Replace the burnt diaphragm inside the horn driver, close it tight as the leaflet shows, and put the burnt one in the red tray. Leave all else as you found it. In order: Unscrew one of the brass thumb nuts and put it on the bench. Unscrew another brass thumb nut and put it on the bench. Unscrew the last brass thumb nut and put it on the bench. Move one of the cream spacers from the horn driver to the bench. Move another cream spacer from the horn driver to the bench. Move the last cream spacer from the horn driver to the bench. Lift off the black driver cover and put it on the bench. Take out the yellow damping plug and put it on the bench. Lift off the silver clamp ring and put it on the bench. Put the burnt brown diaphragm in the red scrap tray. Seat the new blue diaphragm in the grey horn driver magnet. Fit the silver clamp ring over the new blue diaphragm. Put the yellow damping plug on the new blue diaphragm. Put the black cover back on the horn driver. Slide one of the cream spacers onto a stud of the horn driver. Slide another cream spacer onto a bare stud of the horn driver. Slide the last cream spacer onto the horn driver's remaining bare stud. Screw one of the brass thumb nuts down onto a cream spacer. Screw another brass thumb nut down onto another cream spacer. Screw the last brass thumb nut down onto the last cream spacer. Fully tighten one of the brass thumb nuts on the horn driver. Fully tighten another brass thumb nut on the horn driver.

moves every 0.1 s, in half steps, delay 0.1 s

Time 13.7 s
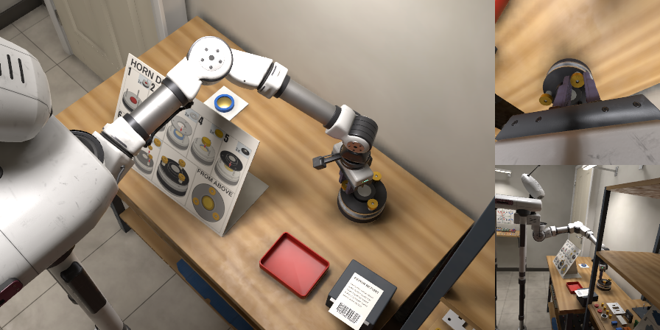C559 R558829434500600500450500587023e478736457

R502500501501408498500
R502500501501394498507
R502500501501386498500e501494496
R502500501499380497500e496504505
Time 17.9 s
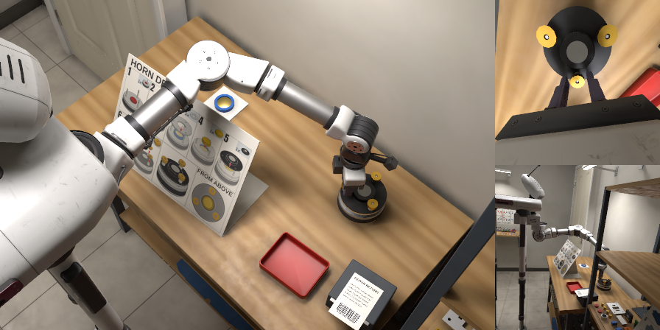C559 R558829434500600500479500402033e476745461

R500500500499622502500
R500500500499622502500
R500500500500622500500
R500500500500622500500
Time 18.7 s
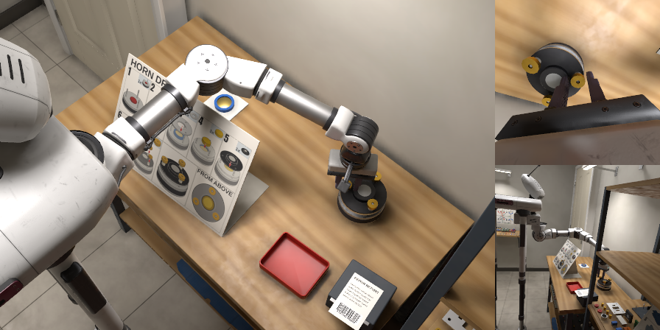C559 R558829434500600500406500535033e475751463

R500500500499622502500
R500500500500622500500
R500500500500598500487
R500500500500552500500
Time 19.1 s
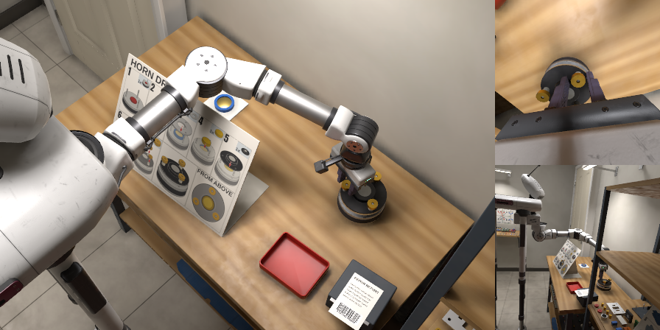C559 R558829434500600500460500592033e474753464

hold
hold
hold
hold
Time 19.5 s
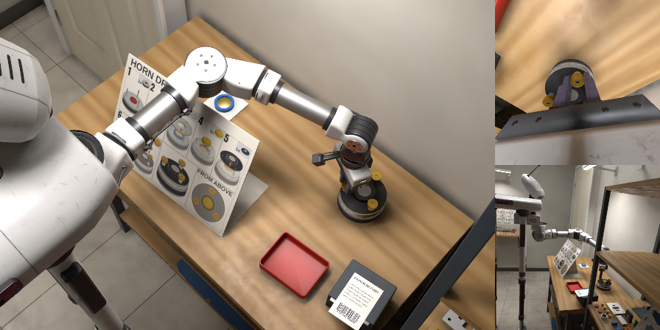C559 R558829434500600500467500594023e474753464

R501500498500474500500
R501500498500430500500
R501500498500394500500
R501500498501378498500
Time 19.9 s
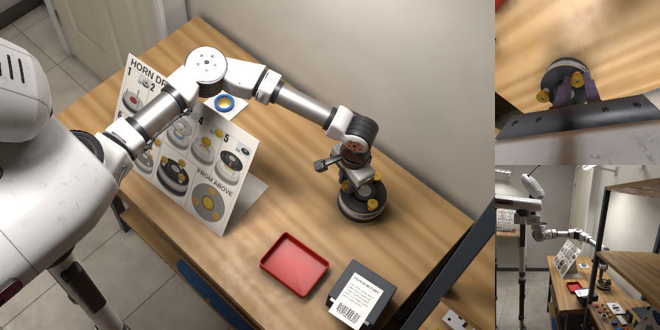C559 R558829434500600500432500573023e475753464

R501500498501376498500
R501500498501376498500
R501500498499376497500
R501500498499376497500
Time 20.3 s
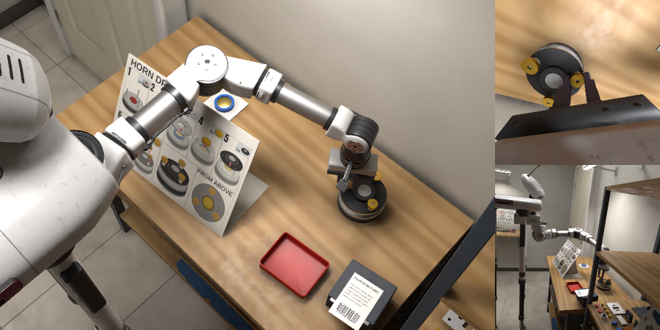C559 R558829434500600500400500507023e475751463

R501500498501378498500e502480494
R501500498501378498500
R501500498501378498500
R503500499501376498500
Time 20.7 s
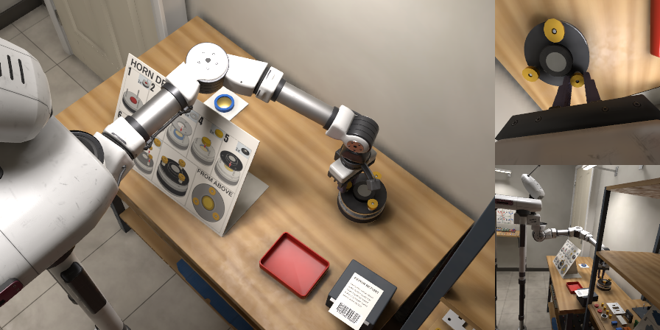C559 R558829434499600500438500422023e476747462

R503500499501376498500
R503500499501378496500
R503500499501378496500
R503500499501378496500
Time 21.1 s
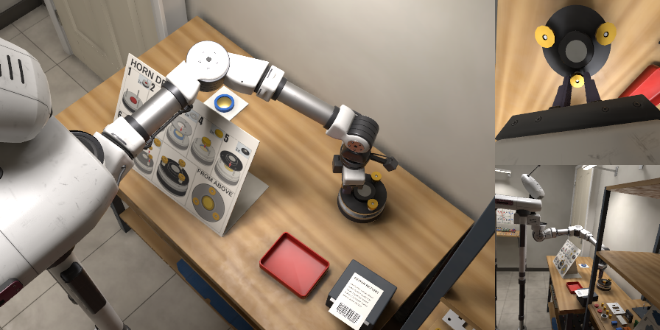C559 R558829434500600500518500402023e476744461

R503500499501376498500
R502500501501376498500
R502500501501378498500
R502500501501378498500
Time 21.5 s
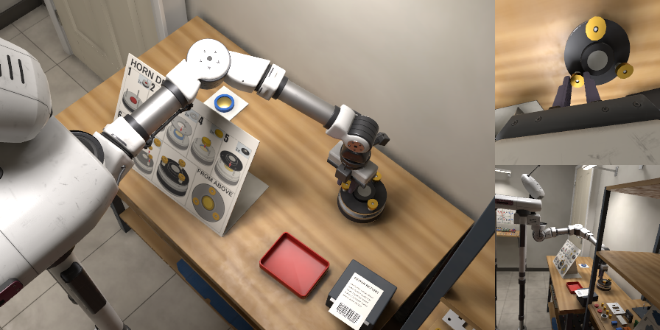C559 R558829434499600500581500441023e476742460

R502500501501378498500
R502500501501376498500
R502500501501402498500
R502500501501448498500
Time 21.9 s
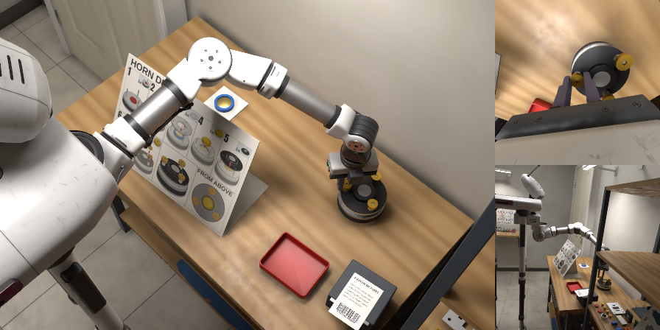C559 R558829434499600500596501527023e477738457

hold
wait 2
R502500501501500498510
hold
hold
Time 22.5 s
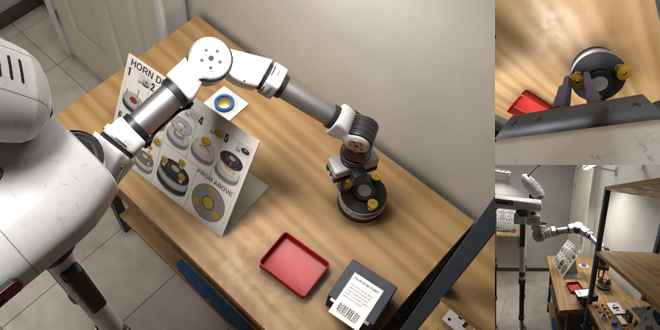C559 R558829434500600500594501534023e477737457

hold
R500500500
hold
R498500499500526500500
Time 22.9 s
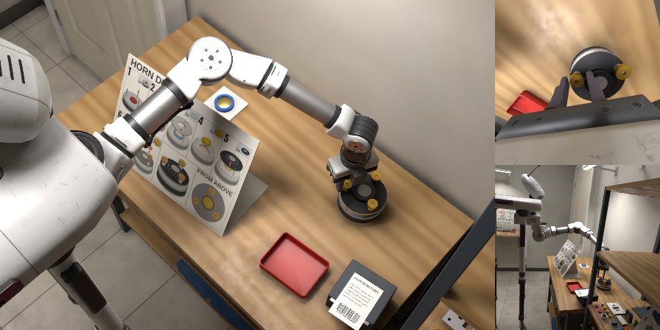C559 R558829434500600500594500534033e477737457

R500500500499572502500
R500500500501608503500
R500500500500620500500
R498502499500622500500
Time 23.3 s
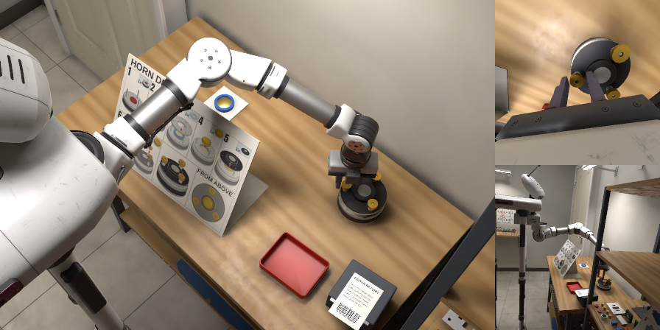C559 R558828434500600500596500471033e477740459

R500502500499622502500
R500502500501622503500
R500500500499622502500
R500500500500622500500
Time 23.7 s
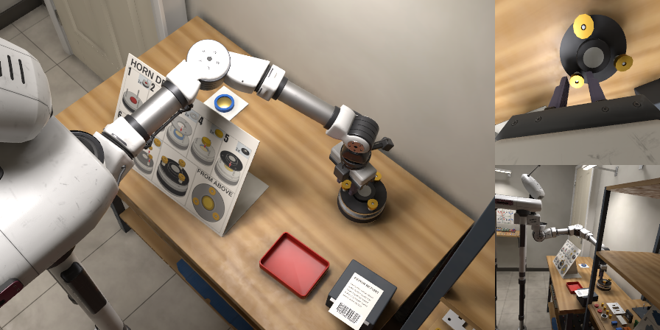C559 R558829434500600500551500414033e476743460

R500500500500624500500
R500500500499624502500
R500500500499622502500
R500500500499622502500
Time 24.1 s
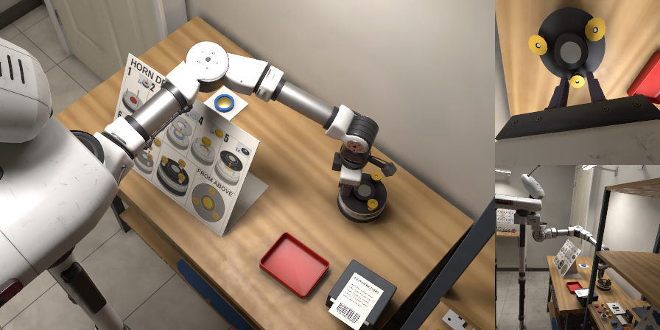C559 R558829434500600500458500409033e475748462

R500500500500622500500
R500500500499622502500
R500502500501622503500
R501500498500624500500
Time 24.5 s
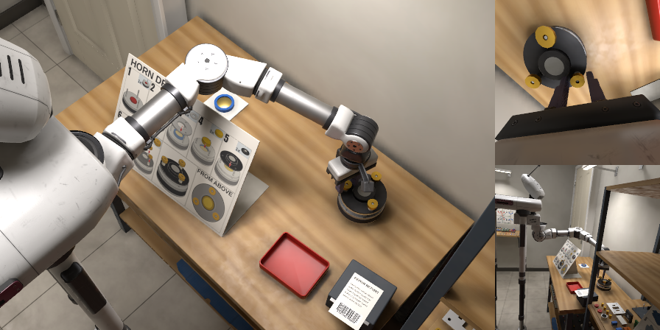C559 R558829434500600500404500472033e475750463

R501500498500624500500
R500500500499622502500
R500500500501622503500
R500500500499622502500
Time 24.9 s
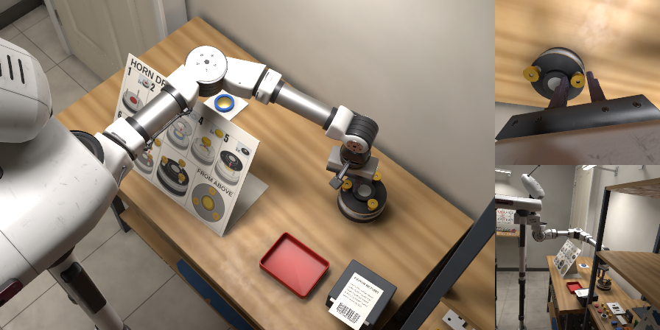C559 R558829434500600500411500545033e475752463

R500500500499622502500
R500500500500598500487
R500500500500552500500
hold
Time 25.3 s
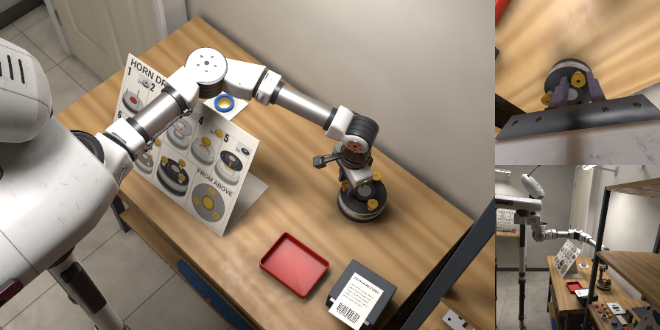C559 R558828434500600500466500594031e474754464

hold
R501500498500500500500
hold
R501500498500474500500
R501500498501428498500e503486497
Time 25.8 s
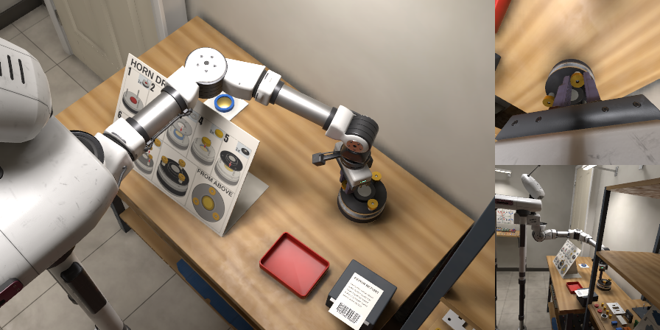C559 R558828434500600500462500592023e474754464

R501500498501392498500
R501500498501380498500
R501500498501378498500
R501500498499376497500
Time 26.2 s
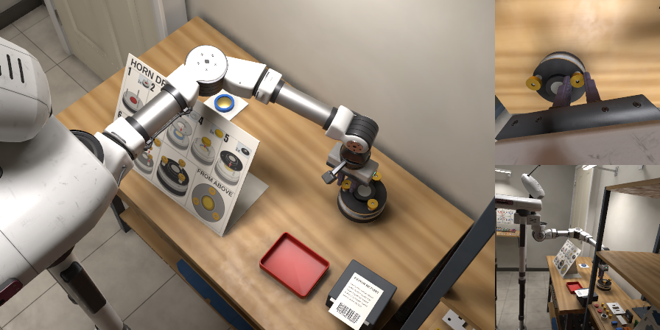C559 R558828434500600501407500538023e475751463

R501500498499376497500
R501500498499378497500
R501500498501378498500
R501500498501378498500
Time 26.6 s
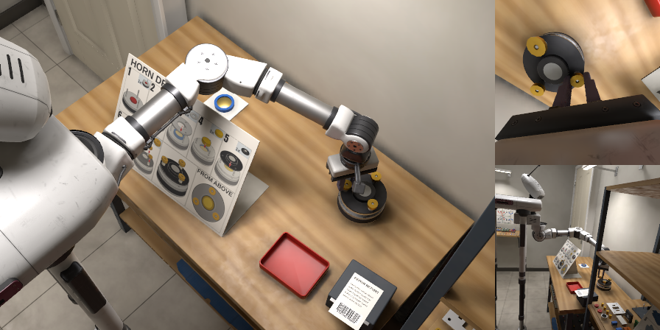C559 R558828434500600500411500455023e475749463

R501500498501378498500
R503500499499376497500
R503500499501376498500
R503500499501378496500
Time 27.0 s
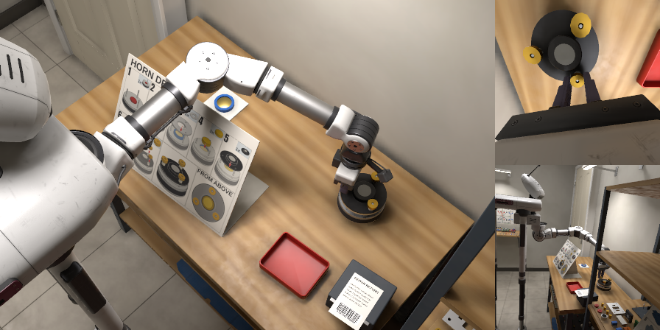C559 R558828434499600500466500406023e476747462

R503500499501378496500e502478492
R502500501501376498500
R502500501501376498500
R502500501501378498500
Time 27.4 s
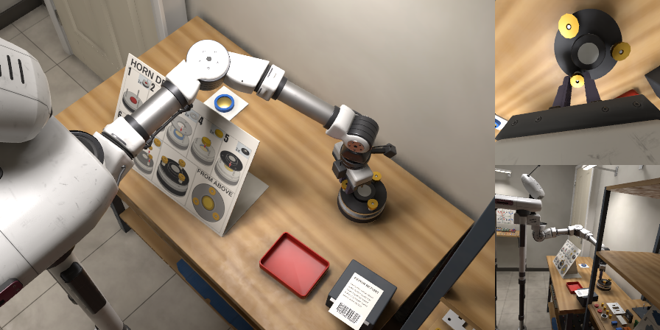C559 R558828434499600500558500418023e476743460

R502500501501378498500
R502500501501378498500
R502500501501376496500
R502500501501376496500
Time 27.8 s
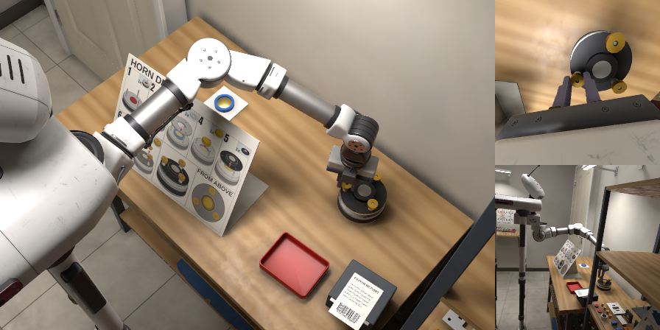C559 R558828434499600500599501490023e477739459

R502500501501402498500
R502500501500450500500
hold
R502500501501498498500
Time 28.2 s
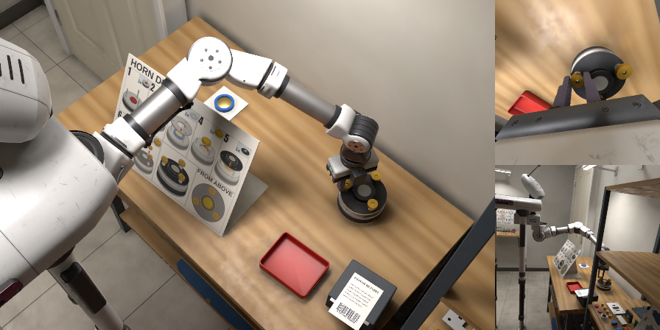C559 R558828434499600500594501533023e477737457

hold
hold
R502500501500502500510
hold
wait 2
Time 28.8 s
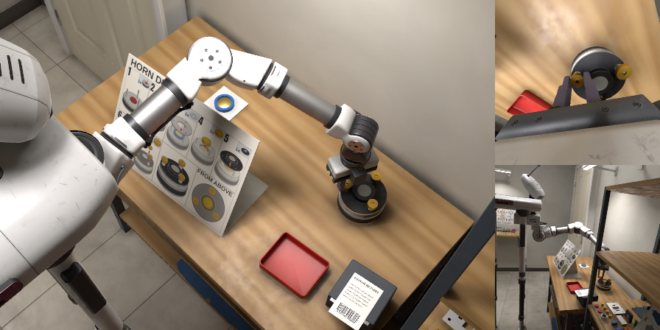C559 R558828434500600500594500534023e477737457

hold
hold
R498498499500508500500
R498500499500548500500
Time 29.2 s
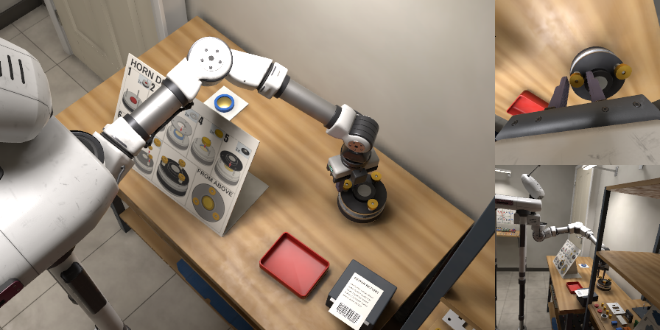C559 R558828434500600500595500532033e477737457

R500500500500592500500
R500502500499616502500
R500500500499622502500
R500500500499622502500
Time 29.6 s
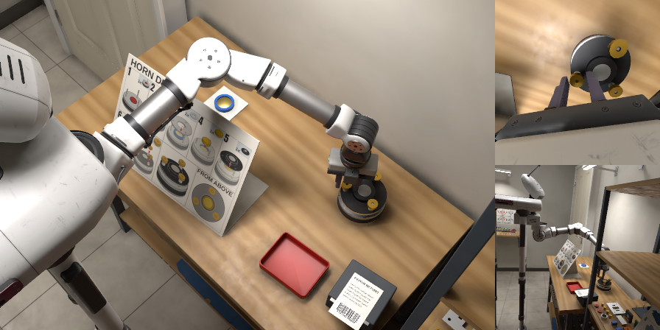C559 R558828434500600500596500472033e477740459

R500500500500622500500
R500502500500622500500
R500502500502622501500
R500500500501624503500
